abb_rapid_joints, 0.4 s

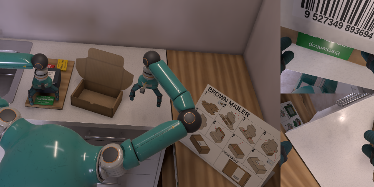R joints 133 79 -74 103 116 -106 -33, 460 -232 1071, -1 0 -100, -1 100 0, 107, tips 0 -63 146, 12 61 146, -12 61 147. L joints 116 92 -69 133 -69 91 14, 371 242 955, 0 0 -100, 58 -82 0, 103, tips 0 60 145, 12 -60 147, -12 -59 147. Torso joints 381. Base. Camera -697 -504 2246, 70 18 -69, 34 -94 9
T_ROB_R: MoveAbsJ [133.2,79.5,-74.2,102.8,116.5,-105.8,-33.3], vmax, fine, tool0;
T_ROB_R: g_MoveTo 106.6;
T_ROB_R: Set_thumb [0.0,-62.7,145.7];
T_ROB_R: Set_index [11.5,61.0,146.5];
T_ROB_R: Set_middle [-11.5,61.1,146.8];
T_ROB_L: MoveAbsJ [116.3,92.3,-68.9,132.9,-68.7,91.3,13.6], vmax, fine, tool0;
T_ROB_L: g_MoveTo 102.5;
T_ROB_L: Set_thumb [0.0,60.3,145.5];
T_ROB_L: Set_index [11.5,-59.7,146.6];
T_ROB_L: Set_middle [-11.5,-58.9,146.8];
Set_torso [381.0];
Set_base [0.0,0.0,0.0];

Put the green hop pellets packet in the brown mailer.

T_ROB_R: g_MoveTo 107.0;
T_ROB_R: Set_thumb [0.0,-63.0,145.6];
T_ROB_R: Set_index [11.5,61.3,146.4];
T_ROB_R: Set_middle [-11.5,61.4,146.7];
T_ROB_L: MoveAbsJ [114.7,92.3,-69.5,133.7,-70.5,89.8,13.6], vmax, fine, tool0;
T_ROB_L: g_MoveTo 103.0;
T_ROB_L: Set_thumb [0.0,60.6,145.4];
T_ROB_L: Set_index [11.5,-59.1,146.4];
T_ROB_L: Set_middle [-11.5,-59.3,146.8];
Set_base [-0.1,-0.1,0.0];
